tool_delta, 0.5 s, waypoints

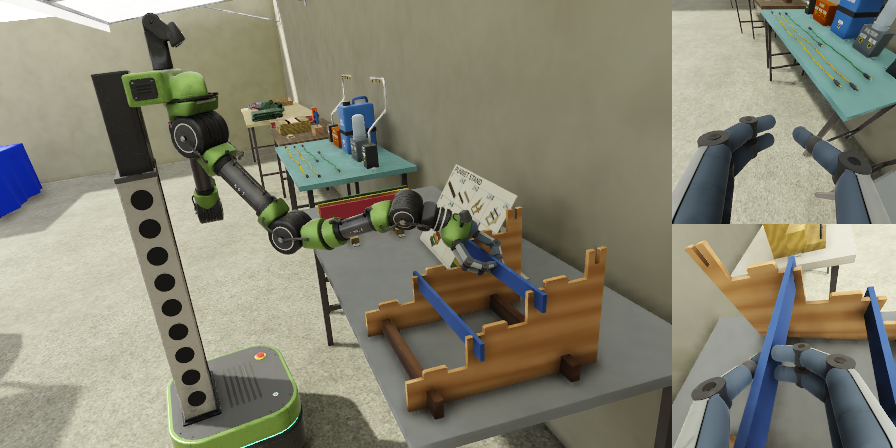R 289 495 938, 47 61 -63, -87 20 -45, 2, tips 0 -23 146, 12 -4 135, -12 -4 134. L -531 420 2191, 16 57 81, 98 0 -19, 19, tips 0 18 146, 12 -18 146, -12 -17 147. Base. Camera 692, -4 35 94, 99 12 0

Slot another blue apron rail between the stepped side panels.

R495501504500500500498t500502500i500492494m500492494 L500500500500500500499t500500500i500500500m500500500 B500500500
